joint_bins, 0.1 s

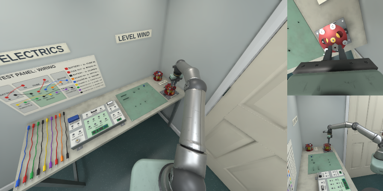R joints 16 61 19 45 -15 70 -20, 760 -108 128, 10 3 -99, 28 -96 0, 20. Torso joints 530. Head 2 45. Camera 14 153 719, 70 3 -71, 4 -100 0

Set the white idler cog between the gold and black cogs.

128 128 128 129 128 127 128 0 128 128 128
